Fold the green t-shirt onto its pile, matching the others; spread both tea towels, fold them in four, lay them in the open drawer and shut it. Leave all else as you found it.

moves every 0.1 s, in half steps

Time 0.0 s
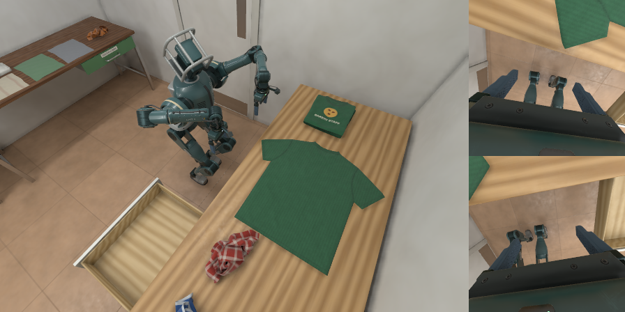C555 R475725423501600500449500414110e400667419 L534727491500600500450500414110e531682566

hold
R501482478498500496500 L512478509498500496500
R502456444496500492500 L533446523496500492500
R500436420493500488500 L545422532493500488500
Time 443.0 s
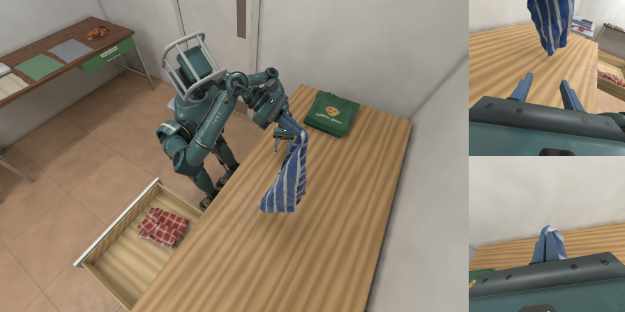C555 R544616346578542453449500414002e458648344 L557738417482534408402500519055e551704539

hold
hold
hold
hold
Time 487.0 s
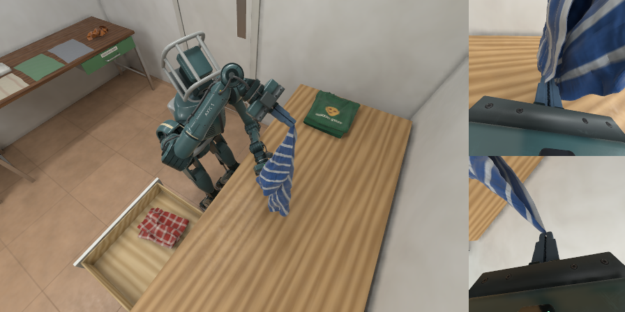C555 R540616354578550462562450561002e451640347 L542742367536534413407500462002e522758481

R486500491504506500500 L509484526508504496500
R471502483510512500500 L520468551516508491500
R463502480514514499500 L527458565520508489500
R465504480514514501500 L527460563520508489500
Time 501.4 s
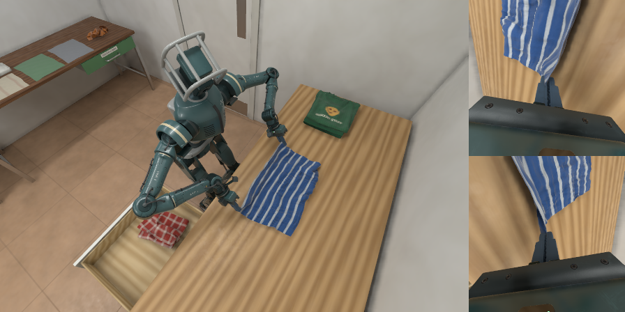C555 R497760345548582468567442453002e408697326 L567762448548582468432557546002e552703539

R465538524502500504500 L465540526502500506500e491502514
R467536523502500504500 L467536523502500506500e493500512
R469532521504500506500 L469532521504500504500
R471530519 L471530521504500504500
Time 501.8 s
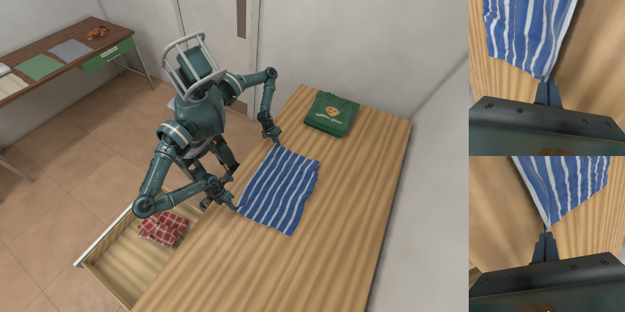C555 R490767350545584470569446452002e406699326 L560769453545584470431554547002e550704541

R471530521502500504500e498504502 L471530521504500504500
R467526523502500504500 L467526523502500504500
R467520523504500504500 L465524524502500504500
R475514517 L475514517
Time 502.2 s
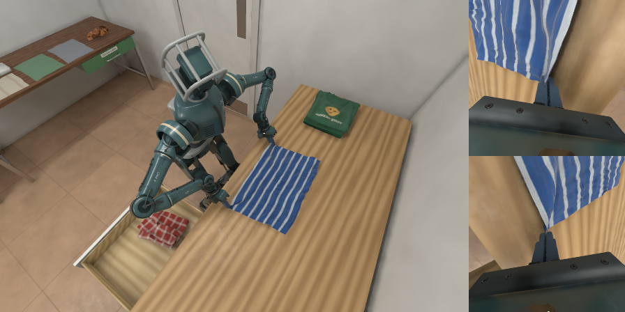C555 R483772354543585471570448451002e404700327 L553774458543586471429552548002e548705543

hold
hold
hold
hold
R498498498498500502512 L502500500500500500511
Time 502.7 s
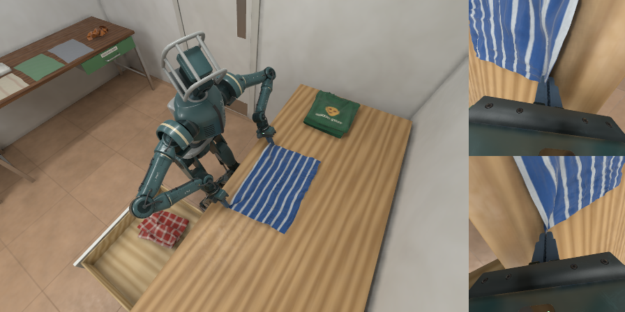C555 R483773354543586471570448451002e403700327 L553774458543586471429552548002e548706544

R498498496498500502520 L502498502502500500520
R494496492500500502500 L504496510502500502500
R487496485502500504507 L509494518502500504512
R475492469504500508500 L519492533504500508500
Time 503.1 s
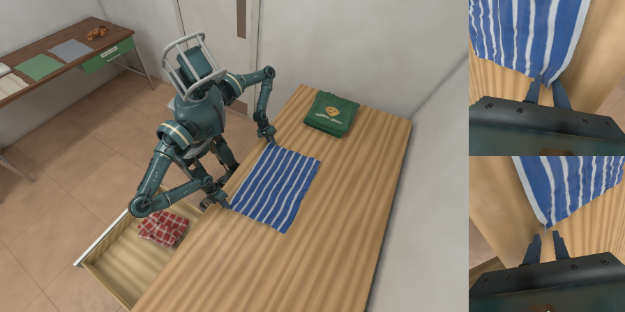C555 R481772353541586471571450451024e401699328 L554774460542587472428550549024e547704545

R470488457507500512503 L530488541507500512503
R486478461509500514500 L533478527509500514500
R507470472511500516503 L528468503511500514503
R521466477511500516500 L528464489511500516500
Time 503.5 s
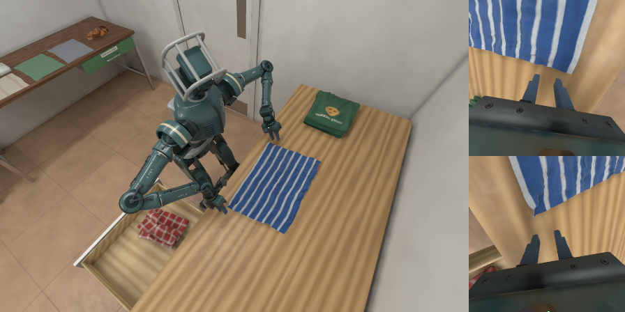C555 R478769346535591476575458449030e395694329 L559770465535591476425542551030e544698550

R523464479511500516503 L525462485511500518503
R521464481511500516500 L523462485511500516500
R523464481511500516500 L525462483511500516500
R533466483511500514500 L529466475509500514500
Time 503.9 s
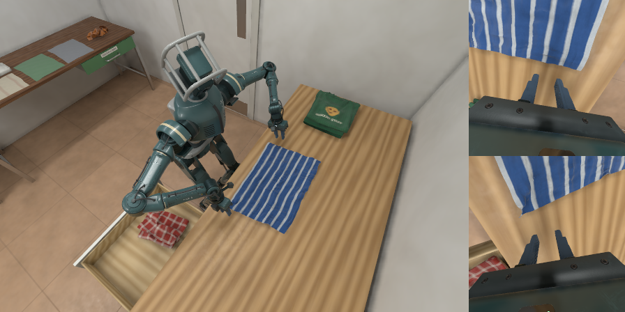C555 R483760341523596484579472446033e401693327 L565762462523596485420527554033e548697545

R543470482509500512503 L532470465507500512503
R549472482506500510500 L534472460506500510500
R551472480506500510500e562486487 L536470458506500510500e534494446
R551472480506500510500 L536470458506500510500
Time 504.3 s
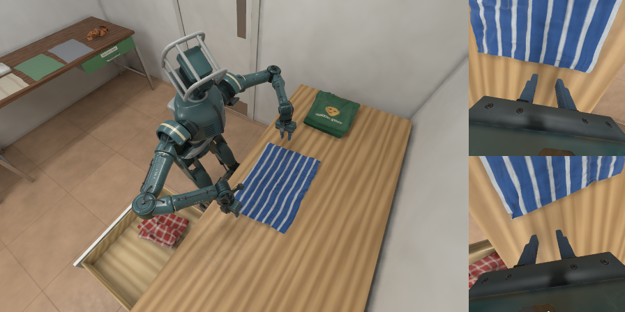C555 R493754337515598489581482445036e413691324 L572755454515598490419518555036e555698535

R551472480506500510500 L536470458506500508500
R551472482506500510500 L534472458506502508500
R551470482506500510504 L536470458506502510504
R549472482506500510500 L536472460506500510500
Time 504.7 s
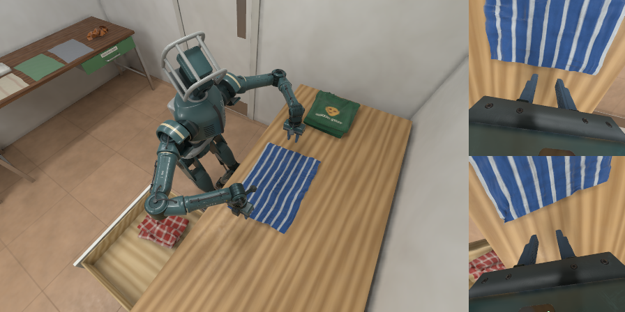C555 R504748333508600494582490444039e426689323 L580749446508600494418510557036e561697523

R547474482504500508500 L532472463506498508500
R532484489502500504500 L521482475
hold
L500500500500500500500
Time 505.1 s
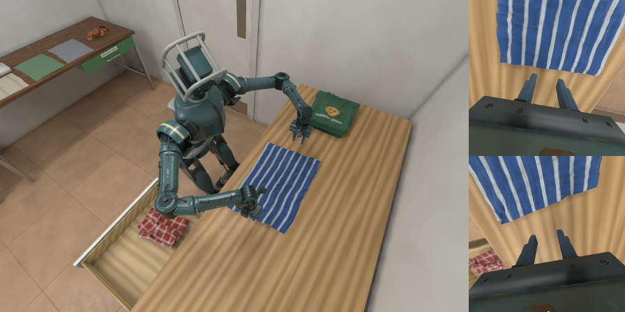C555 R511744331504600497583495444040e434688324 L585746441504600497417505556040e564696515

hold
hold
hold
hold
R508520506502500502500 L502520500
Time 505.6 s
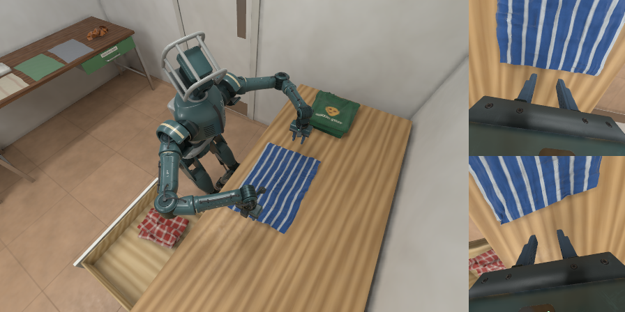C555 R510744331504600496583494444040e434688324 L585746441504600497417505556040e564696515

R519542511 L504542500502500502500
R525554515502500502500 L504556500
R523552515502500502500e528516505 L504552498
R523550515502500502500e534512507 L502550498500500502500
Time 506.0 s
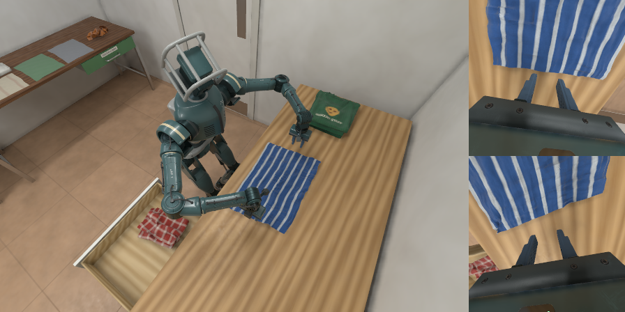C555 R515754334503600498583497444040e439691325 L585755441503600498417503556040e563699514

R523552517502500502500 L502550500
R523552517502500502500 L504554500502500502500
R523552515502500502500 L504552500502500502500
R523550515 L502550498
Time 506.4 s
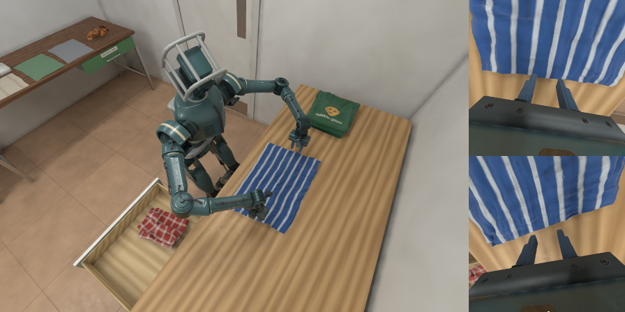C555 R519765337501600499583499444040e446696327 L586766441501600499417501556040e563704512

R521548515502500502500 L502548498500500502500e500512490
R514530509 L502532500
hold
R500500500
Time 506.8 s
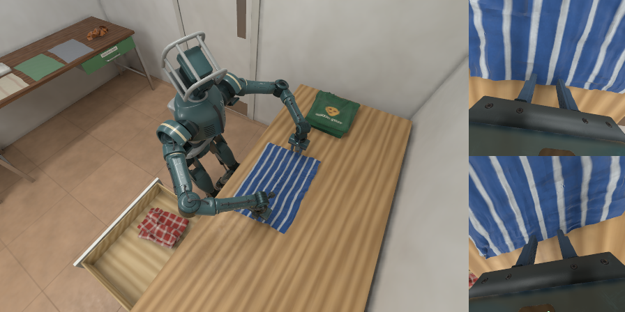C555 R522771339500600500583501444040e450699328 L586773440500600500417500556040e563705511

hold
R500502500 L500502500
R500512502 L500512498502500500500
R502522504 L498522496
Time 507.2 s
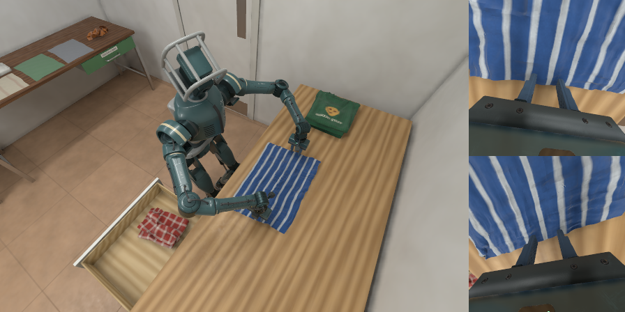C555 R522772339500600500583500444040e450699328 L586773440500600500417500556040e563706511

R502520504 L498518496
hold
hold
hold
R500502500 L500502500
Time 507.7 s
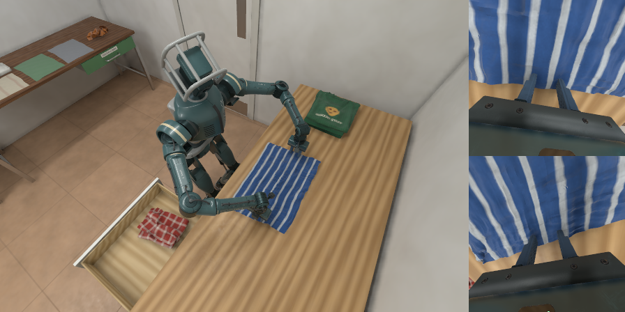C555 R522775340500600500583500444040e451700329 L586776440500600500417500556040e563707510

R500504500 L500504500
R500506500 L500506500
R500508500 L500508500
R500508500 L500508500
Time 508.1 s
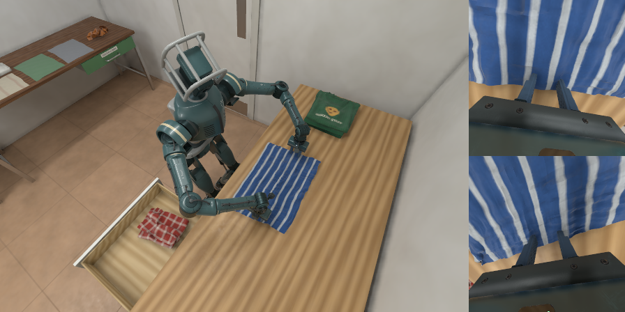C555 R522776340500600500583500444040e451701329 L586777440500600500417500556040e563707510

R500508500 L500508500
R500506500 L500506500
R500508500 L500508500
R500508500 L500508500
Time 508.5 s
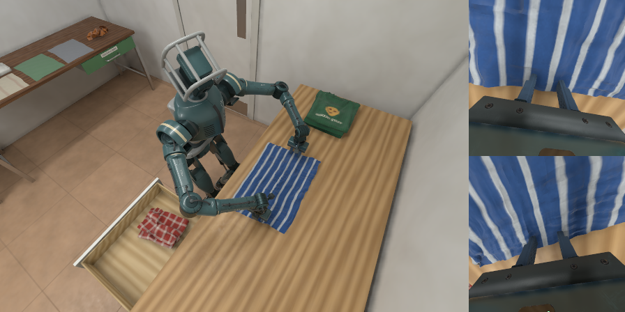C555 R523777340500600500583500444040e451702329 L586778440500600500417500556040e563708510

R500510500 L500510500
R500510500500500500500
hold
hold
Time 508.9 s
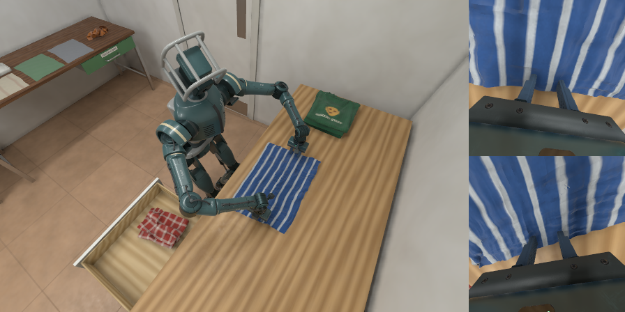C555 R523777340500600500583499444040e451702329 L586778440500600500417500556040e563708509

R500508500500500500494 L500508500500500500494
hold
hold
hold
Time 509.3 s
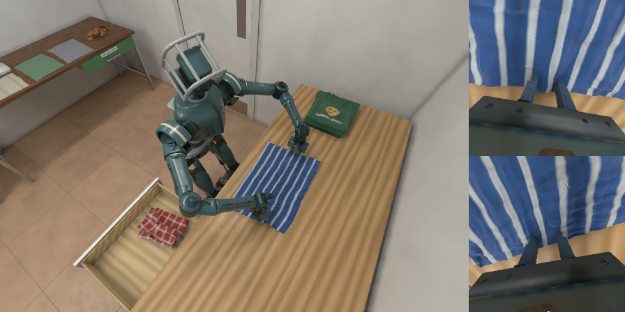C555 R523777340501600499583499444034e451702329 L586778440500600501417500556034e563708509

R498506500500500500492 L502508500500500500492
hold
R500508500
L500506502
R500508500500500502493 L500508502500500500493
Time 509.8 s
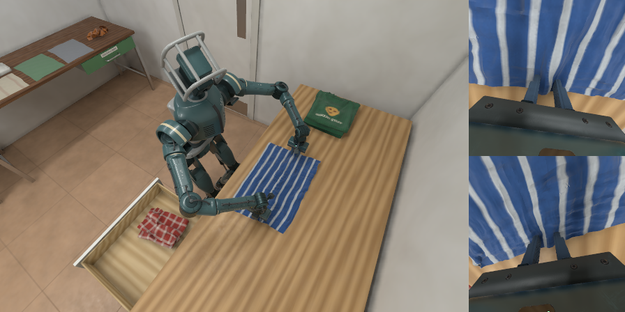C555 R522777340501600499583499444027e451702329 L586778440500600501417500556026e563708509

hold
hold
hold
R498506500502500500493 L502508500500500500493
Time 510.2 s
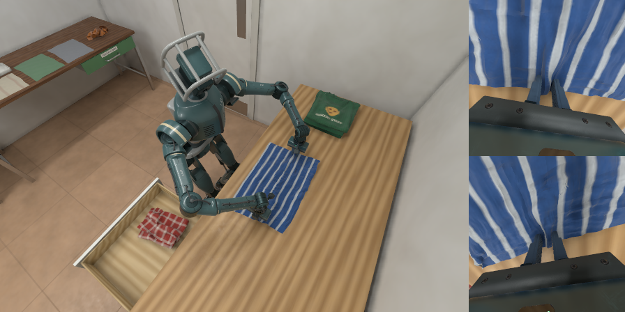C555 R523777340500600499583499444016e451702329 L586778440500600500417500556016e563708509

hold
R500508498
hold
R498508500500500500495 L500508502500500500495
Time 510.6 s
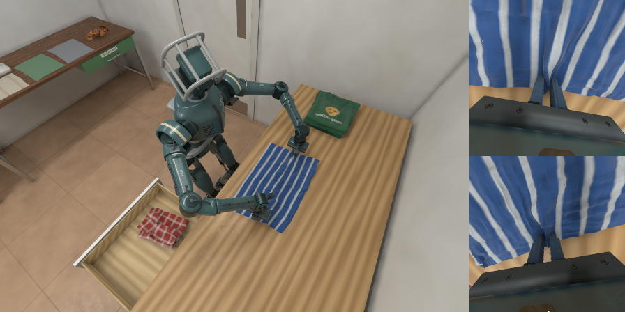C555 R523777340500600500583500444009e451702329 L586778440500600500417500556009e563708509

hold
R498508500
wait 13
L500510502
hold
L500508502
hold
hold
hold
hold
hold
hold
hold
hold
L500510502
hold
L500508502
hold
hold
hold
hold
hold
hold
hold
L500510502
hold
L500508502
hold
R498510500
hold
R498508500
hold
L500510502
hold
L500508502
hold
hold
hold
hold
hold
hold
hold
L500510502
hold
L500508502
hold
hold
hold
hold
hold
hold
hold
R496494500500500502500 L502494500
